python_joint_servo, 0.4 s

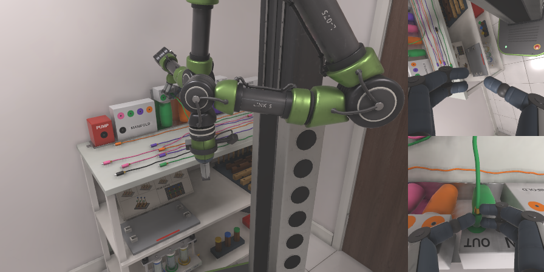R joints 75 3 101 -37 -83 -99, 146 -690 178, 10 -21 -97, 89 45 0, 5, tips 0 -9 126, 12 13 131, -12 13 132. L joints -21 -42 140 0 -100 -79, 171 90 208, -14 -62 -77, 11 76 -64, 21, tips 0 20 130, 12 -18 131, -12 -18 131. Torso joints 816. Base. Camera 322 772 591, -20 -89 -40, -97 24 -4
right.servo_j([1.306, 0.059, 1.766, -0.644, -1.457, -1.734])
right.gripper.move(0.005)
right.move_thumb(0.000, -0.009, 0.126)
right.move_index(0.012, 0.013, 0.131)
right.move_middle(-0.012, 0.013, 0.132)
left.servo_j([-0.365, -0.735, 2.446, 0.002, -1.746, -1.376])
left.gripper.move(0.021)
left.move_thumb(0.000, 0.020, 0.130)
left.move_index(0.012, -0.018, 0.131)
left.move_middle(-0.012, -0.018, 0.131)
torso.move(0.816)
base.move(0.000, 0.000, 0.000)

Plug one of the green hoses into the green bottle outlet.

right.servo_j([1.303, 0.101, 1.710, -0.645, -1.453, -1.728])
right.gripper.move(0.000)
right.move_thumb(0.000, 0.002, 0.119)
right.move_index(0.012, 0.001, 0.124)
right.move_middle(-0.012, -0.001, 0.123)
left.servo_j([-0.382, -0.730, 2.445, 0.000, -1.752, -1.360])
base.move(0.000, 0.001, -0.001)
